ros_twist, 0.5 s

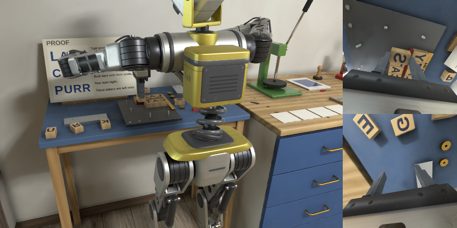R 469 -190 77, 0 0 -100, 8 100 0, 74. L 356 142 78, 0 0 -100, 100 0 0, 49. Base. Camera -779 378 490, 87 -29 -41, -32 -95 1

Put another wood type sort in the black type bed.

right_twist: {linear: {x: 0.000, y: 0.000, z: 0.000}, angular: {x: 0.00, y: 0.00, z: 0.00}}
right_gripper: {position: 0.074}
left_twist: {linear: {x: 0.002, y: 0.000, z: -0.057}, angular: {x: 0.00, y: 0.00, z: 0.00}}
left_gripper: {position: 0.039}
cmd_vel: {linear: {x: 0.000, y: 0.000}, angular: {z: 0.000}}
